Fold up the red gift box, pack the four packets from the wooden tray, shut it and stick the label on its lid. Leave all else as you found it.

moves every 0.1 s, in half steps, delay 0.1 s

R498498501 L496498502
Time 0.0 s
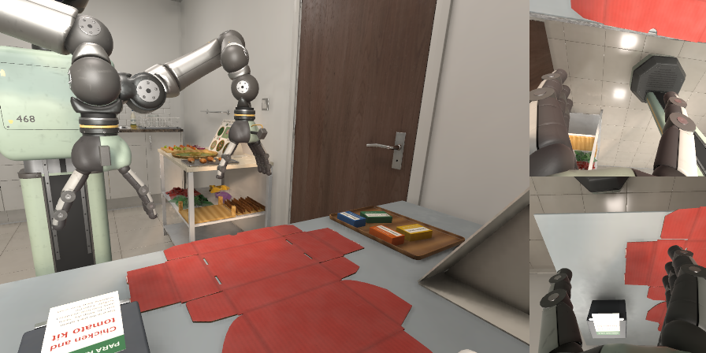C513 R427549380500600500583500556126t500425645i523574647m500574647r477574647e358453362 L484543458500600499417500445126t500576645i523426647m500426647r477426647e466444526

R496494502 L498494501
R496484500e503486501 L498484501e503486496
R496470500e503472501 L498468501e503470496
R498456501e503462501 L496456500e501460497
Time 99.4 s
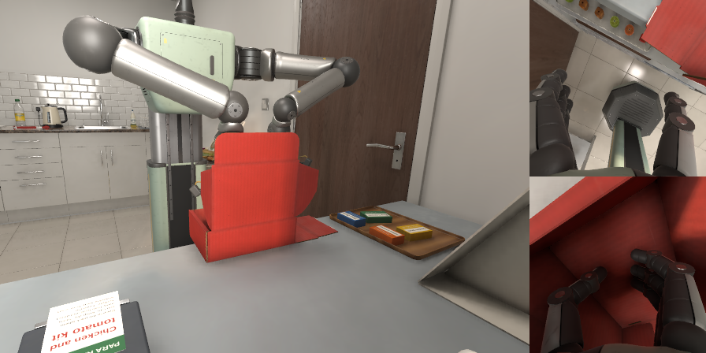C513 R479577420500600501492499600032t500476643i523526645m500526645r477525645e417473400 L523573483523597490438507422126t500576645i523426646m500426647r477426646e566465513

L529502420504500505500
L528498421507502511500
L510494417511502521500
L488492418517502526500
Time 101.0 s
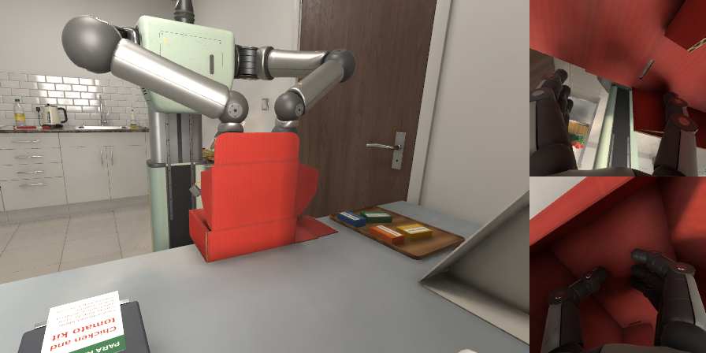C513 R479577420500600501492499600032t500476643i523526645m500526645r477525645e417472400 L510573456492598516429506429126t500574645i523429646m500428647r477429647e556463491

L603492519475488476500t500489500i500510500m500510499r500510500
L590494556472490472500t500489500i500511500m500511499r500511500
L554494546482494480500t500491500i500511500m500511500r500511500
L516498516t500493500i500511500m500510500r500511500
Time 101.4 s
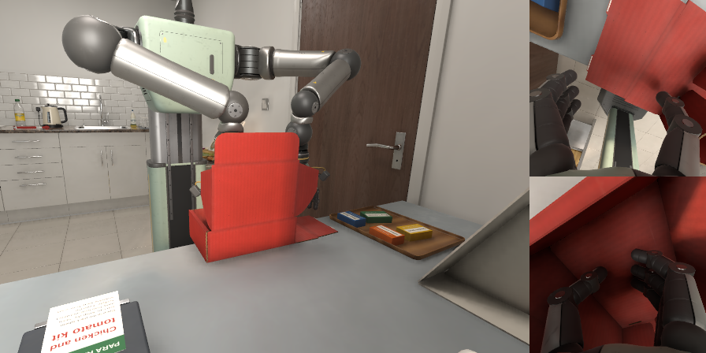C513 R479577420500600500492500600032t500476643i523526645m500525645r477525645e417472400 L528572462508600499436504424103t500562645i523442646m500441646r477442647e564460508

L499500497t500494500i500512500m500511500r500511500
Lt500494500i500512500m500511500r500512500
Lt500493500i500512500m500512500r500512500
L500500500498500499500t500492500i500510500m500512500r500511500
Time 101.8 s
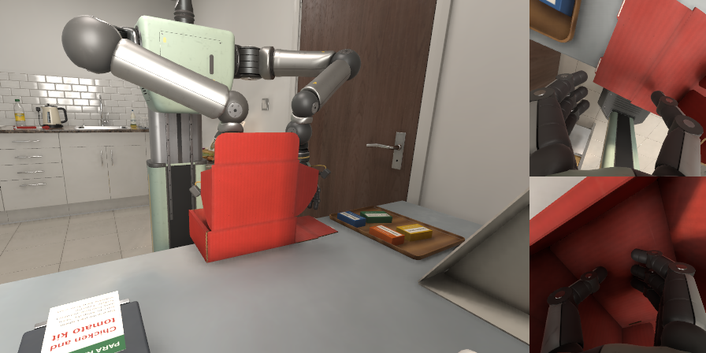C513 R479577420500600501492499600032t500476643i523526645m500526645r477525645e417472400 L528572462509600499436505424086t500556645i523454646m500452647r477453647e564460508

Lt500491500i500505500m500505500r500505500
Lt500490500i500504500m500505500r500504500
Lt500490500
Lt500501500i500501500m500501500r500501500
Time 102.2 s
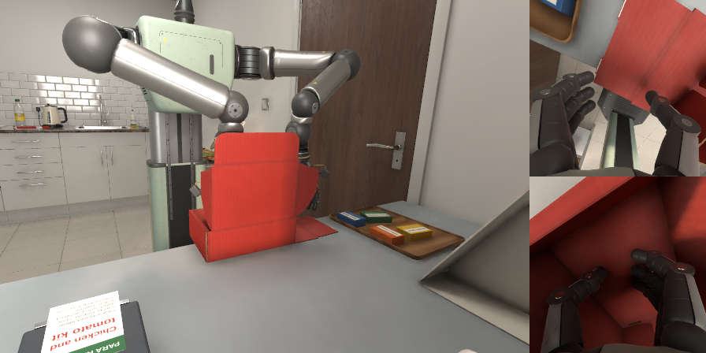C513 R479577420500600501492499600032t500476643i523526645m500526645r477525645e417472400 L529572462509600498436504424067t500546645i523461646m500461647r477461647e565460508

Lt500495500i500505500m500505500r500505500
Lt500500499i500501500m500501500r500501500
Lt500496499
Lt500496500
L502500508497498505500t500494500i500502500m500503500r500502500e508490519
L509504536485494517500t500498500i500499500m500499500r500499500e527492591
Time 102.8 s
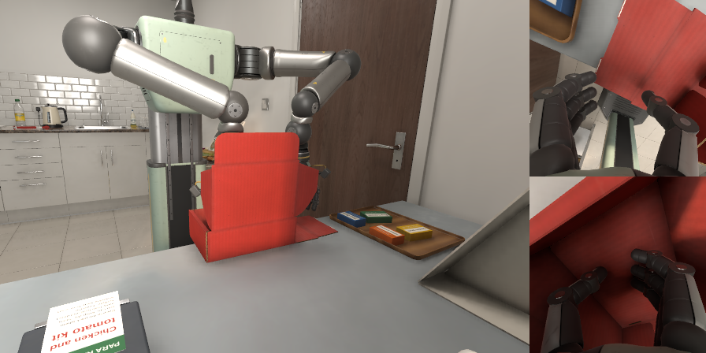C513 R479577420500600501492499600032t500476643i523526645m500526645r477525645e417472400 L528572462509600498436504423061t500542645i523463646m500463647r477463647e565460509

L514506562475490527500t500498500
L516508575467488532500
L514516571462488536500m500499500
L511524563460486536500
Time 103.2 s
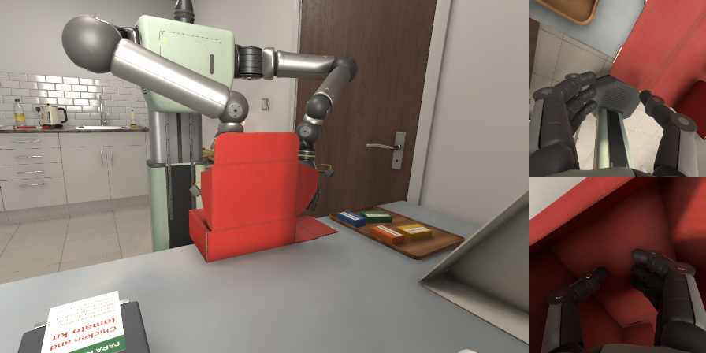C513 R479577420500600501492499600032t500476643i523526645m500526645r477525645e417472400 L531573473493598482442482421059t500540645i523463646m500463647r477463647e570461538

L511534551456484534500
L507542532454480526500
L503550518454478522500
L502554513453478521500t500499500i500501500m500501500r500501500
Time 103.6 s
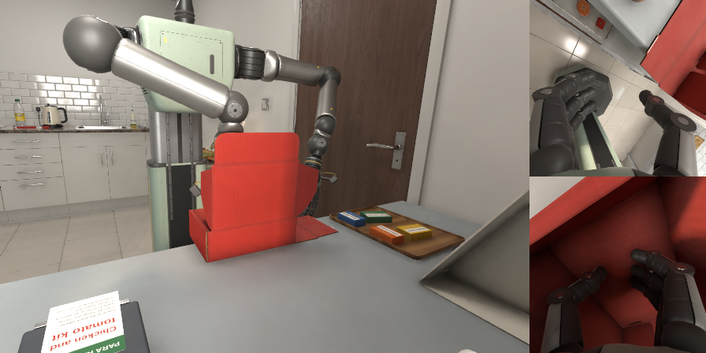C513 R479577420500600500492500600032t500476643i523526645m500525645r477525645e417472400 L533581483475581448463442428059t500539645i523462646m500462647r477462647e563467570

L505554503454478519500t500498500
L505556491454478519500t500499500
L506540471466484514500
L509516454t500490498i500505499m500505499r500505499e497546470
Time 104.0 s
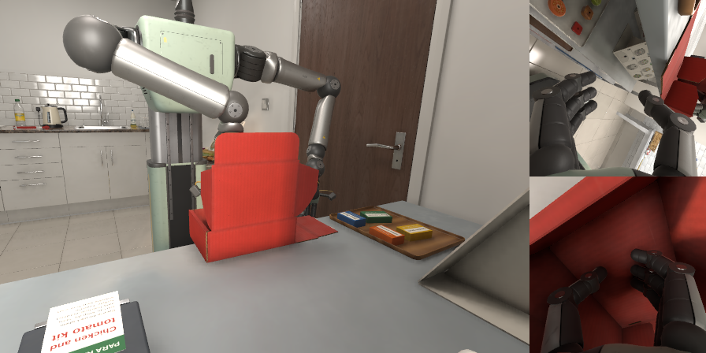C513 R479577420500600500491500600032t500476643i523526645m500525645r477525645e417472400 L534592482475556421482417447058t500538645i523463646m500463647r477463647e564481559

L509480454t500498500i500502500m500502500r500502500e499500509
L501448470t500495499i500503500m500503500r500503500e498472538
L494424483t500502501i500500501m500500501r500500501e495456551
L486416485
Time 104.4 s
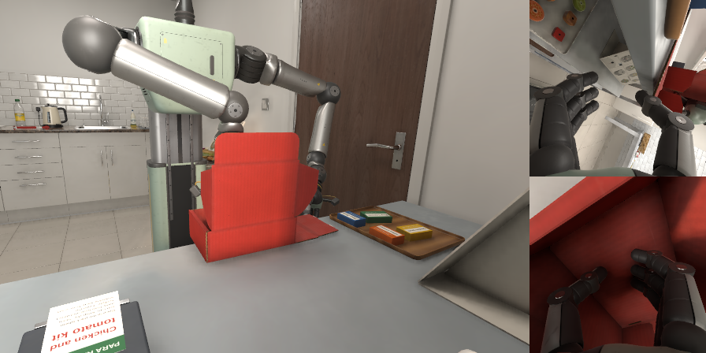C513 R479577420500600500492500600032t500476643i523526645m500526645r477525645e417473399 L536588475476553419485415449051t500534644i523466646m500466646r477466646e564480563

L478416475499508495500t500504501
L473422463497518489500
L480438448493532480500t500504501
L491454434491544469500
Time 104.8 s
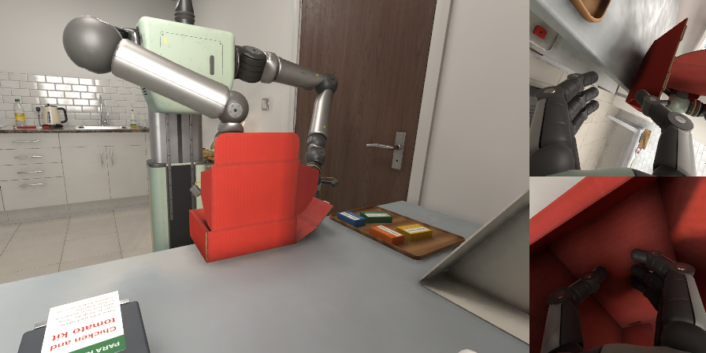C513 R479577420500600500492500600032t500476643i523526645m500525645r477525645e417473400 L532570470473553420478415452051t500534645i523465647m500465647r477465647e562470572

L496462425490552462500t500503500
L495468422492554463500
L488470423492554463500
L479474422492552463500
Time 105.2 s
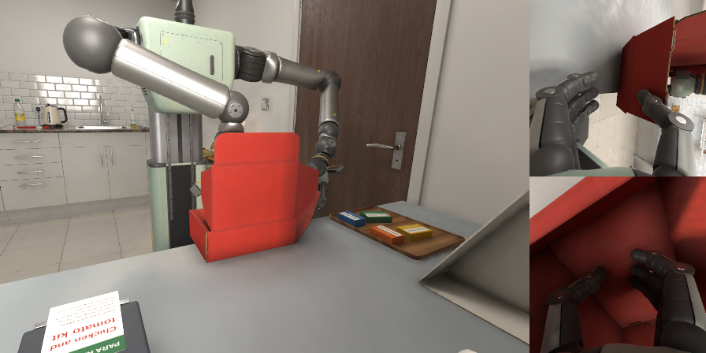C513 R479577420500600500492500600032t500476643i523526645m500525645r477525645e417473399 L530561453458557430438425476053t500537645i523465647m500466647r477466647e566470560

L464484432495538474500e517498417
L449494441497520486500e512500426
L444504457500508493500e506504439
L447510471
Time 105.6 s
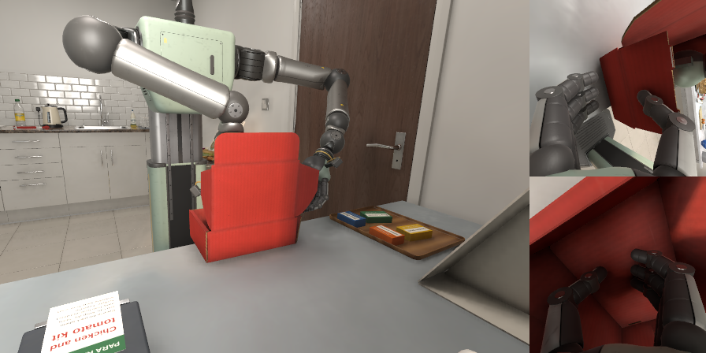C513 R479577420500600500492500600032t500476643i523526645m500525645r477525645e417473400 L521558440452562438423436495054t500537645i523465647m500466647r477466647e569470545

L456520476t500501500
L459532478
L472528485
hold
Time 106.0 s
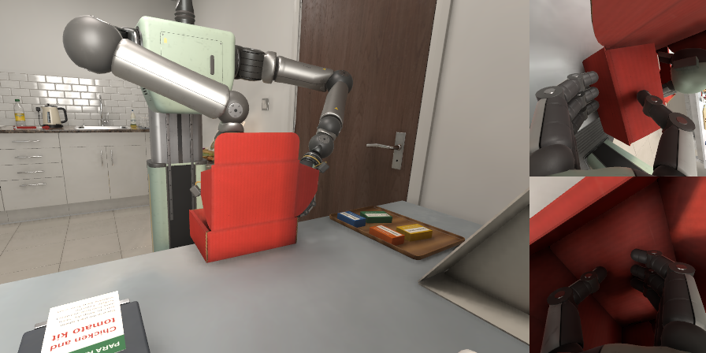C513 R479577420500600500492500600032t500476643i523526645m500525645r477525645e417473400 L513563435452563438423437496054t500537645i523465647m500466647r477466647e568474537

hold
hold
hold
L491510492509488477500i500501499m500501499r500501499
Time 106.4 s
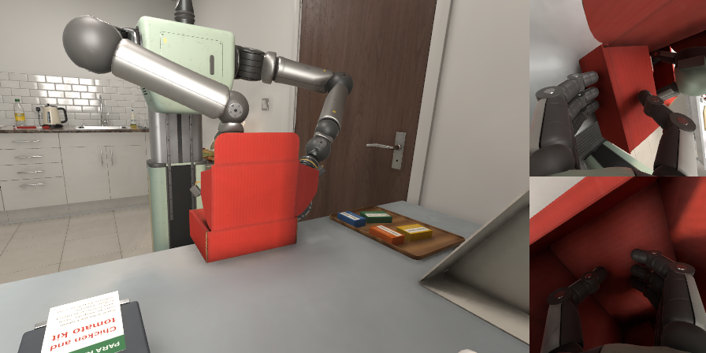C513 R479577420500600500492500600032t500476643i523526645m500525645r477525645e417473400 L512563435452562438423437495055t500538645i523465647m500466647r477466647e568474537

L487516487519476456500t500496500i500503499m500503499r500503499
L490518482519474453500t500497500i500502500m500502500
L497520482513478459500t500494500i500502500m500503500r500503500
L504520486509482466500t500494499i500503500m500503500r500503500
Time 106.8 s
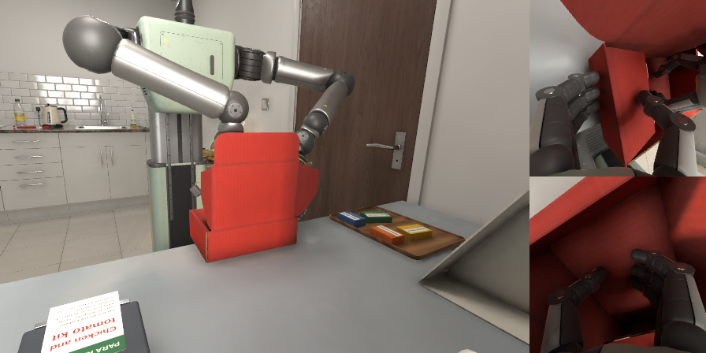C513 R479577420500600500492500600032t500476643i523526645m500525645r477525645e417473400 L511566433476577440412457479052t500537645i523467646m500467646r477468646e568474529

L506516490507484472500
L505514491507486476500t500494499i500503500m500503500r500503500
L505514491505488480500
L507514492507488481500t500495500i500502500m500503500r500502500
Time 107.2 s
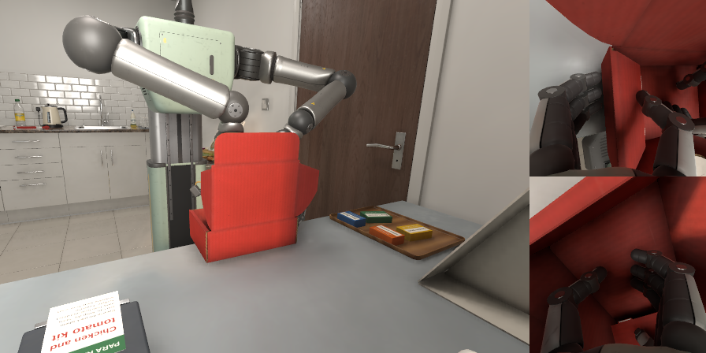C513 R479577420500600500492500600032t500476643i523526645m500525645r477525645e417473400 L512570431502583444408479466045t500534644i523470646m500471646r477471646e565476514

L508514495510486480500t500495500i500502500r500502500e476506435
L508512495512486479500t500494500i500503500m500503500r500503500e468506425
L508510495514486480500t500494499i500504499m500503499r500503499
L507506497508490486500t500493499i500504499m500504499r500504499
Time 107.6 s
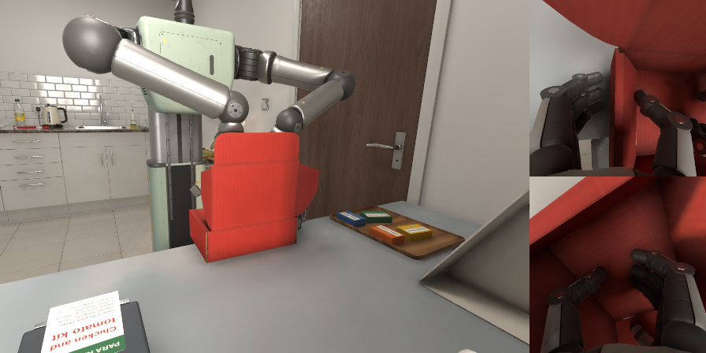C513 R479577420500600500492500600032t500476643i523526645m500525645r477525645e417473400 L514573430519585451410495456039t500530644i523473646m500473646r477473646e559477500

Lt500492498i500504499m500504499r500504499
L504502500t500492499i500504500m500504500r500504500
L506502501t500492499i500504500m500504500r500504500
Lt500490498i500504500m500504500r500504500
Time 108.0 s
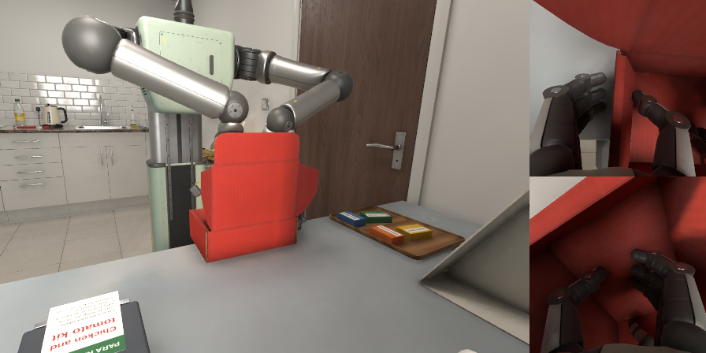C513 R479577420500600500492500600032t500476643i523526645m500525645r477525645e417473400 L514573430523585453411499454032t500527644i523477645m500478646r477477645e558478498

Lt500489497i500504499m500504499r500504499
Lt500488497i500504499m500504499r500504499
Lt500487497i500504499m500504499r500504499
Lt500487497i500504500m500504500r500504500
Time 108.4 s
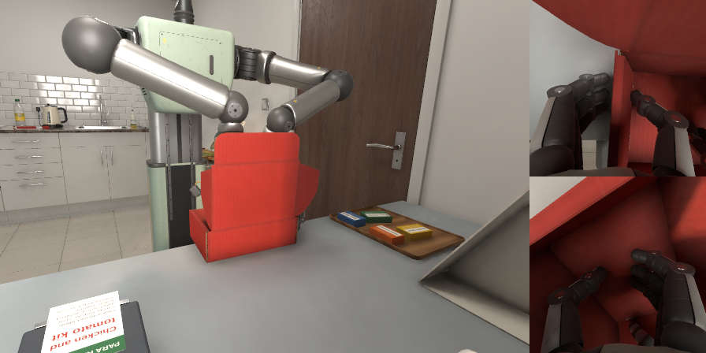C513 R479577420500600500492500600032t500476643i523526645m500525645r477525645e417473400 L514574430523585453411499454025t500525644i523482645m500482645r477482645e558478498

Lt500486497m500504500r500504500
Lt500485496i500504500m500504500r500504500
Lt500484495i500504499m500504499r500504499
Lt500482494i500505499m500505499r500505499
Lm500505498r500505498
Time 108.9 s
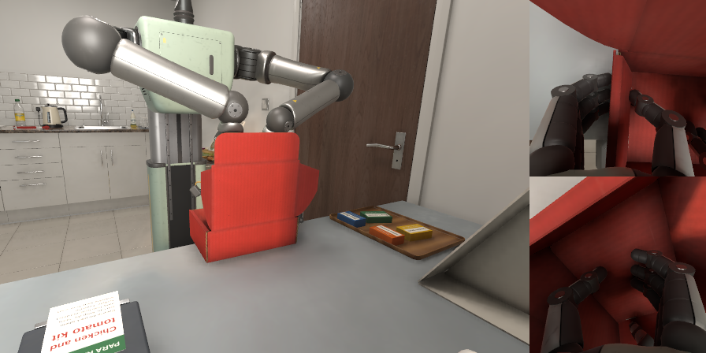C513 R479577420500600500492500600032t500476643i523526645m500525645r477525645e417473400 L514573430523585453411499454021t500523644i523485645m500485645r477485645e558478498

Lt500481493i500505498m500506498r500506498
L508500502t500480493i500505498
L508498502t500479492i500506498m500506498
L508496502r500506498
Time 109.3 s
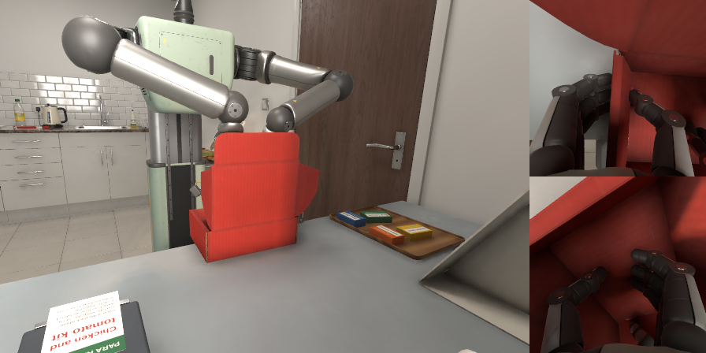C513 R479577420500600500492500600032t500476643i523526645m500525645r477525645e417473400 L514573430523585453411499454020t500523644i523485645m500486645r477486645e558478498

L508494502501500498500t500478491i500506498m500507498r500507498
Lt500477490i500508497m500508497r500508497
Lt500477490i500508497m500509497r500508497
Lt500478490i500509497m500509497r500509497
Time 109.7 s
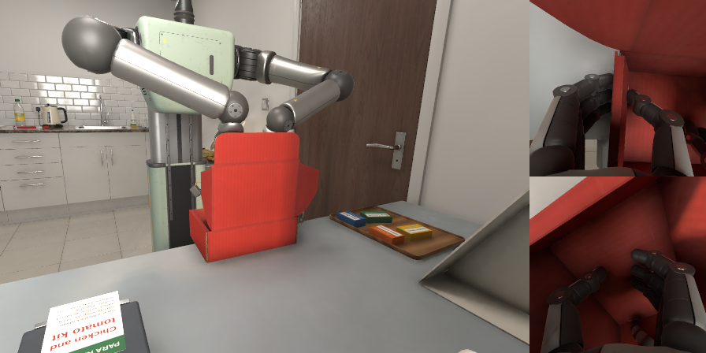C513 R479577420500600500492500600032t500476643i523526645m500526645r477525645e417473400 L515573430524585454411500454012t500517643i523488644m500488645r477488644e558478498

Lt500481491m500509497r500509497
Lt500485493i500509497m500509496r500509497
Lr500509497
Lt500486494i500507498m500507497r500506498
L499492502492500498500t500491497i500503500m500504499r500503499
L499488502484500492500t500494499i500501500m500503500r500502500
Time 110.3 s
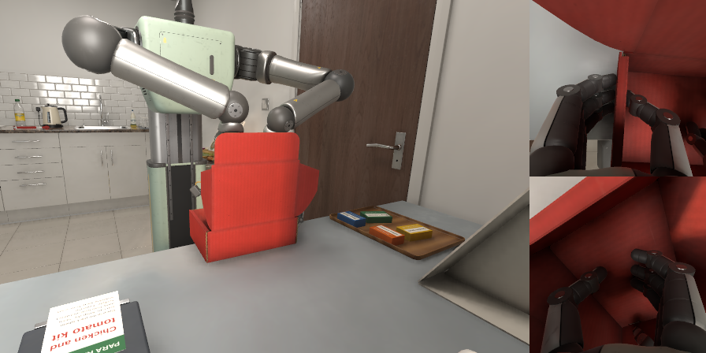C513 R479577420500600500492500600032t500476643i523526645m500525645r477525645e417473400 L515573430524585453411500454005t500513642i523491644m500491644r477491644e558478499

L499488502480500490500t500496500m500502500
L499486502480500490500t500497499i500500499m500501500r500501500
L496488502478500489500t500496499i500502500m500502500r500502500
L495490501477502488500t500496499i500501500
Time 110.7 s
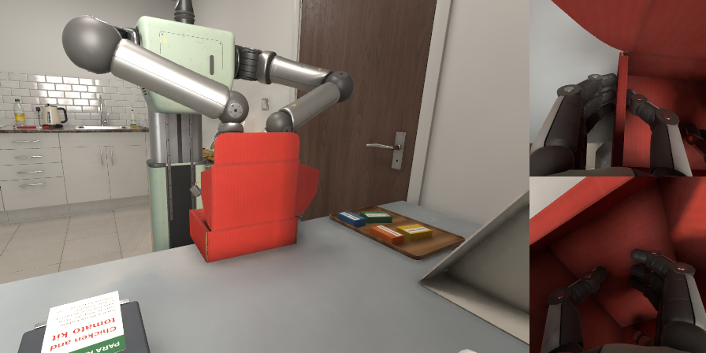C513 R479577420500600500492500600032t500476643i523526645m500525645r477525645e417473400 L515571430530576442412500453007t500515644i523490645m500490645r477490645e559478501

L495492501475500487500t500497499
L497490501477500488500i500502500
L498496499486500492500
L499506497
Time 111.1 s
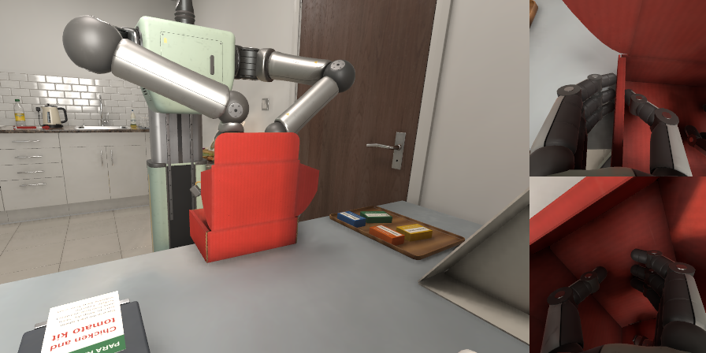C513 R479577420500600500492500600032t500476643i523526645m500525645r477525645e417473400 L515569430536562431411500454007t500514644i523490646m500490646r477490646e553467487

L499512497t500498499
L499516497499500502500
L498520496t500499500
L498520496
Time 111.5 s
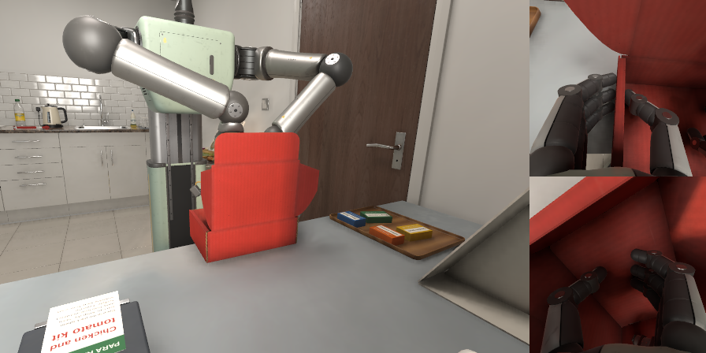C513 R479577420500600500492500600032t500476643i523526645m500525645r477525645e417473400 L515570430537561430411500454006t500514644i523490646m500490646r477490646e551467485

Lt500498500i500501500m500501500r500501500
hold
Lt500497499
L498516496
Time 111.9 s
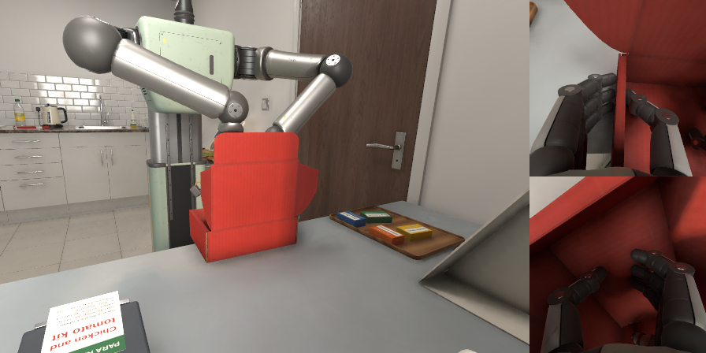C513 R479577420500600500492500600032t500476643i523526645m500525645r477525645e417473400 L515571430536563431411499454007t500514644i523490646m500490646r477490646e553468487

hold
hold
L498510496
L498506496t500499500i500501500m500501500r500501500
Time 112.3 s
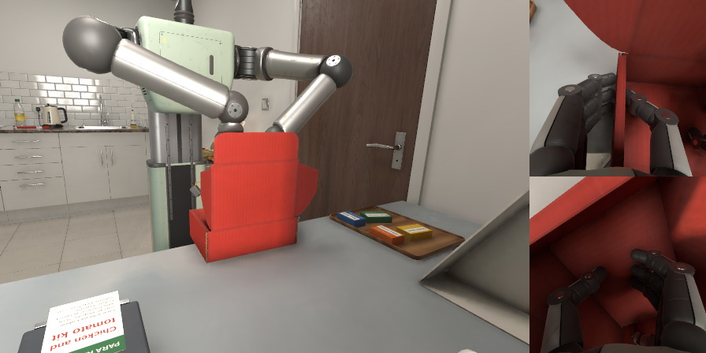C513 R479577420500600500492500600032t500476643i523526645m500525645r477525645e417473400 L515571430536563431411499454007t500514644i523489646m500489646r477489646e553469488

L499504495t500501500i500499500m500499500r500499500
L497500493
Lt500501500i500499500m500499500r500498500
L495504492t500501500i500498500m500498500
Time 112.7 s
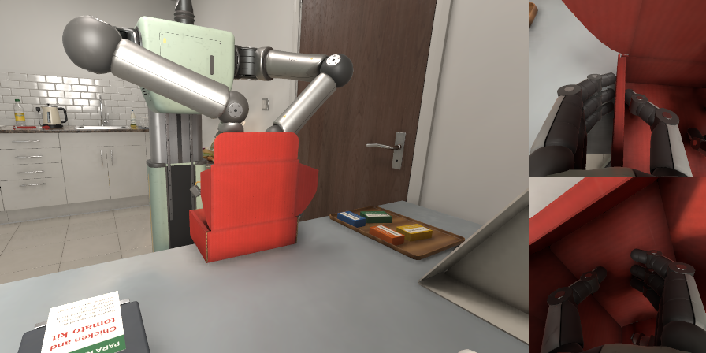C513 R479577420500600500492500600032t500476643i523526645m500525645r477525645e417473400 L515571430536562431411499454009t500515644i523488646m500488646r477488646e553468487

L497508493t500503500i500497500m500497500r500497500
L499514495t500507500i500492500m500491500r500492500
L499518495t500508500i500491500m500490500r500491500
L499520495i500492500m500492500r500492500
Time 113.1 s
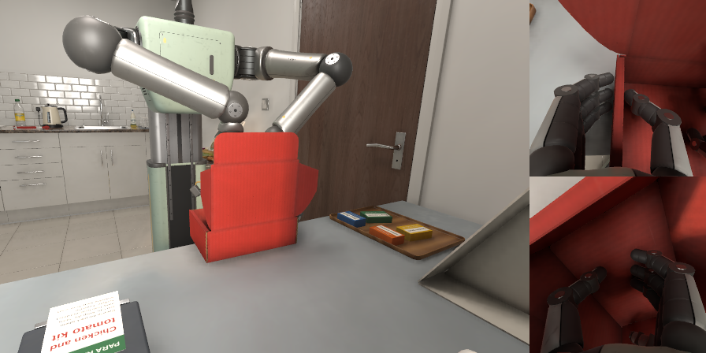C513 R479577420500600500492500600032t500476643i523526645m500525645r477525645e417473400 L515571429535562430411499454017t500519644i523484646m500484646r477484646e552467486

hold
L501518494
hold
hold
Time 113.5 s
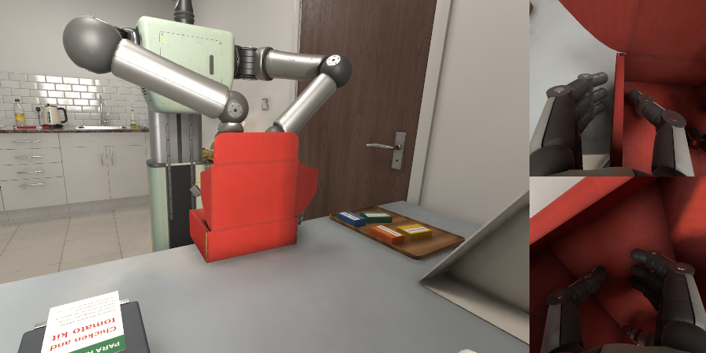C513 R479577420500600500492500600032t500476643i523526645m500525645r477525645e417473400 L515572430535564431411499454028t500524645i523478646m500478647r477478646e553469488

hold
L501504498
L501492503t500496499i500502499m500502499r500502499
L496480507t500499500i500501500m500501500r500501500
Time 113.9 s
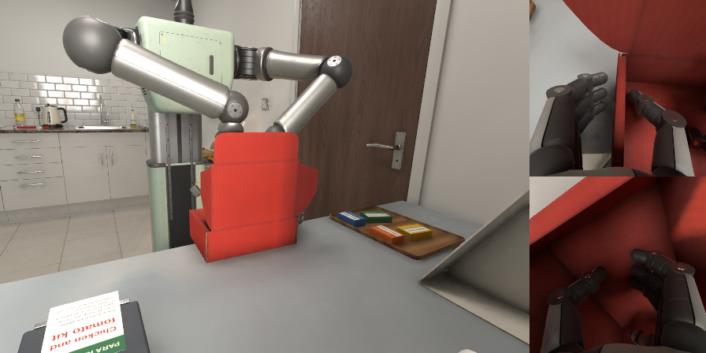C513 R479577420500600500492500600032t500476643i523526645m500525645r477525645e417473400 L516571430536563431411499453028t500523644i523478646m500478646r477478646e553468488

L490470513t500498500i500501500m500501500
L490462517498500499500
L489460522t500501500i500499500m500499500r500499500
L493462524502500501500t500502500
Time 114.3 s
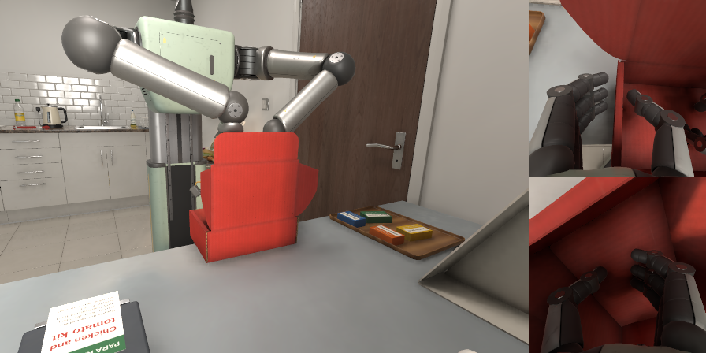C513 R479577420500600500492500600032t500476643i523526645m500526645r477525645e417473400 L514564433536562430411500454026t500522644i523479646m500479646r477478646e555466490

L495466520
L497480512
Le508504519
L498500499
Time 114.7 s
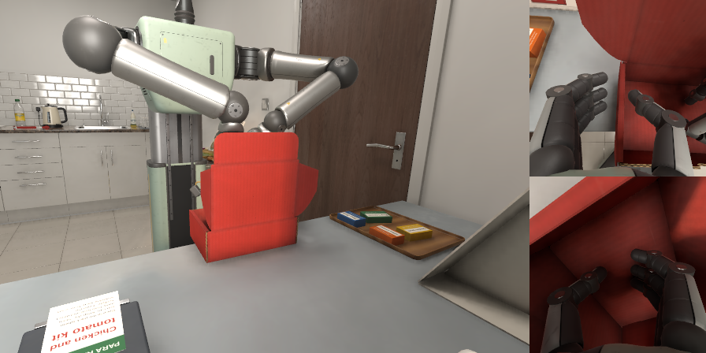C513 R479577420500600500492500600032t500476643i523526645m500525645r477525645e417473400 L513558437536563431411500454028t500524644i523478646m500478646r477478646e561468500

hold
hold
Le499508506
hold
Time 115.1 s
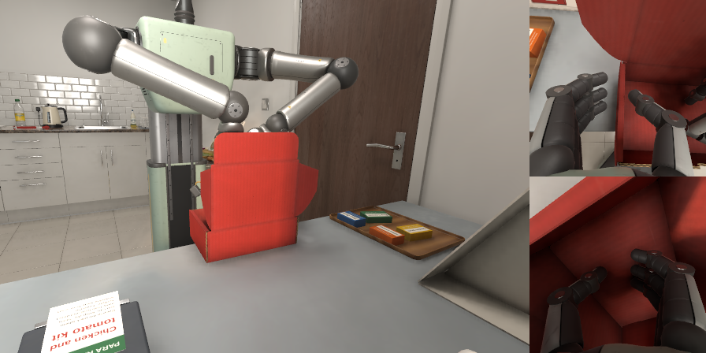C513 R479577420500600500492500600032t500476643i523526645m500525645r477525645e417473400 L513558437536562431411500454029t500524644i523478646m500478646r477478646e561468500

L500500500e500518504
Le498516496
L507498504498506511500t500502500i500498500m500498500r500498500
L515490509494516529500
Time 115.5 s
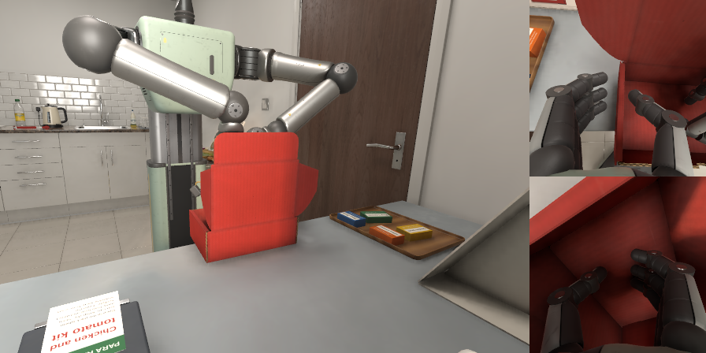C513 R479577420500600500492500600032t500476643i523526645m500525645r477525645e417473400 L513558437535563431411499454029t500524644i523478646m500478646r477478646e561472502

L524484514489524545500e549462653
L531484518490528552500e537464676
L533486519495524555500e516476664
L532484517508502561500e502486629
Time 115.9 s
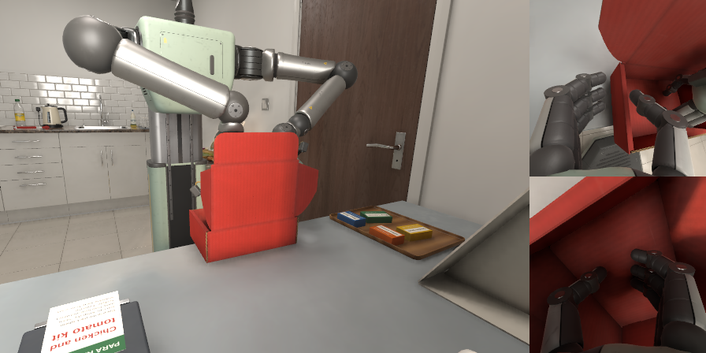C513 R479577420500600500492500600032t500476643i523526645m500525645r477525645e417473400 L519555440497564423412462472032t500526644i523476646m500476646r477476646e570465538

L532482512526480566500e494496587
L535478512538466569500e494494552
L536476510547458570500
L536476510548456568500
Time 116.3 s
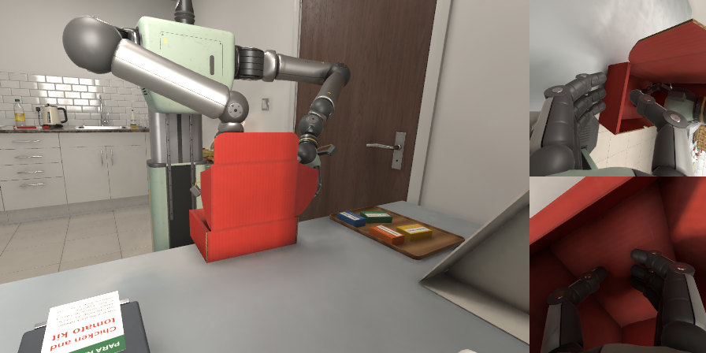C513 R479577420500600500492500600032t500476643i523526645m500525645r477525645e417473399 L526550443477573436448435444032t500526644i523476646m500476646r477476646e569463551

L535474507548456568500
L535476507547458570500
L535476500548458568500
L534476478552458566500
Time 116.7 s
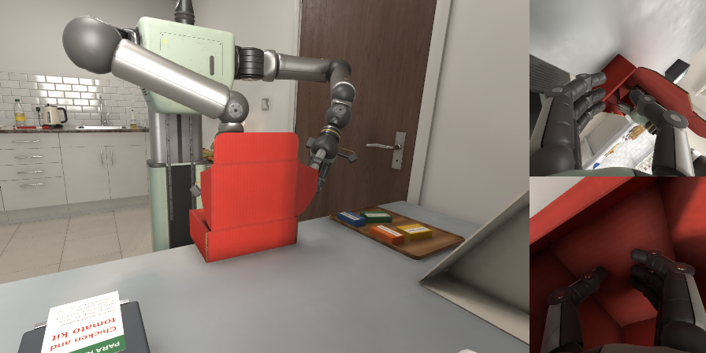C513 R479577420500600500492500600032t500476643i523526645m500525645r477525645e417473400 L533545445455575452503447415032t500526644i523476646m500476646r477476646e569460549

L530476453553458564500
L523480430553462560500
L508484421550466553500e492508388
L472488437530478532500
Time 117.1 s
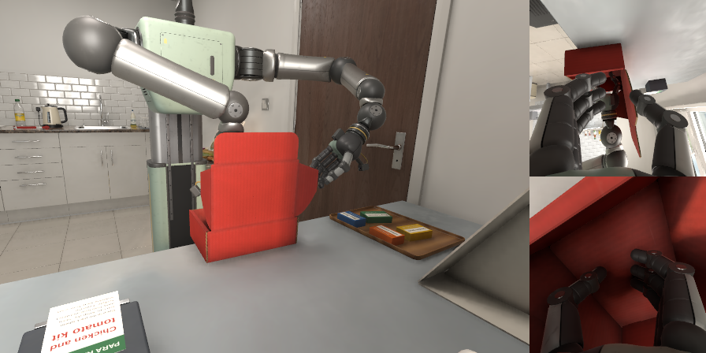C513 R479577420500600500492500600032t500476643i523526645m500525645r477525645e417473400 L538541432435566464544494410032t500526644i523476646m500476646r477476646e569461529

L441494467
L438500510498496499500
L453500540492496493500
L462504556488494488500
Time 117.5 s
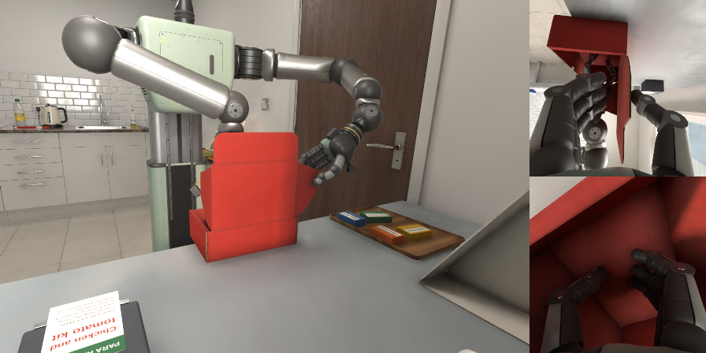C513 R479577420500600500492500600032t500476643i523526645m500526645r477525645e417472400 L527540431435566462548497413033t500526644i523476646m500476646r477476646e570463532

L456504555485492486500
L446506540480488483500t500499500
L435506524476486478500t500497500
L432506501476488478500t500496500
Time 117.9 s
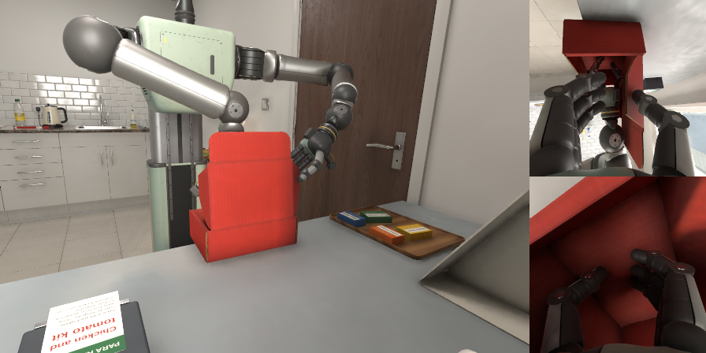C513 R479577420500600500492500600032t500476643i523526645m500525645r477525645e417472399 L517542440448567447554478419036t500529645i523476646m500476646r477476646e569465547

L436504478478488478500
L445506460480488479500t500495499e502516462
L456506446481488477500
L472506437483488478500
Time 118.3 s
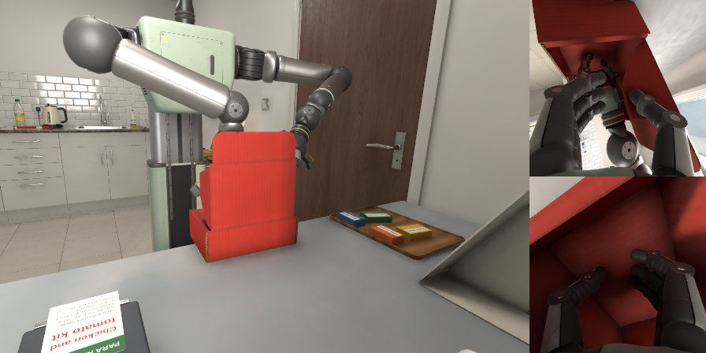C513 R479577420500600500492500600032t500476643i523526645m500525645r477525645e417473400 L506543433464565433556457429031t500525645i523476646m500476646r477476646e569468541

L485506435483490481500t500499500
L501504444489494487500
L509502454t500501501
L507500472498498499500t500502501
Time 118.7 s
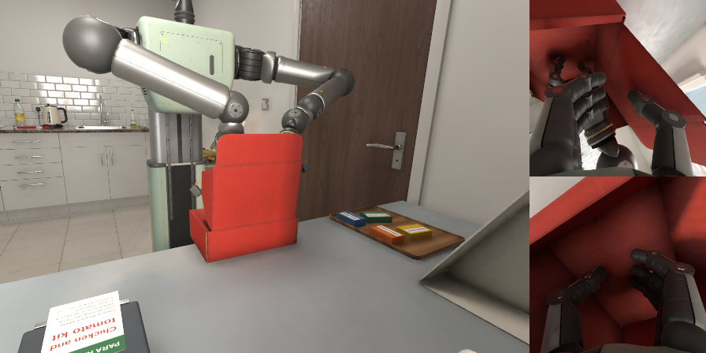C513 R479577420500600500492500600032t500476643i523526645m500525645r477525645e417473400 L505543422474562426555447436029t500523644i523476646m500476646r477476646e569472533

L504500489t500503501
Lt500505501
hold
L498500499t500506501
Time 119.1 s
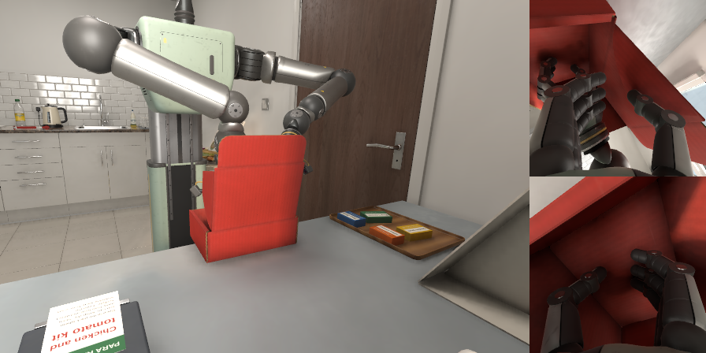C513 R479577420500600500492500600032t500476643i523526645m500525645r477525645e417473400 L506543420474562426556447436030t500523644i523476646m500476646r477476646e568472530

Lt500506501
hold
Lt500505501
Lt500505501
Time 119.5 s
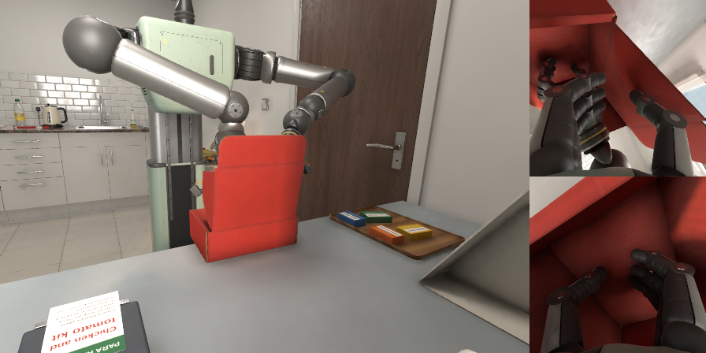C513 R479577420500600500492500600032t500476643i523526645m500525645r477525645e417473400 L506543420474562426556447436032t500526645i523476646m500476646r477476646e568472530

hold
L496500502
L488498523508504502500t500504501
L479496548515508506500
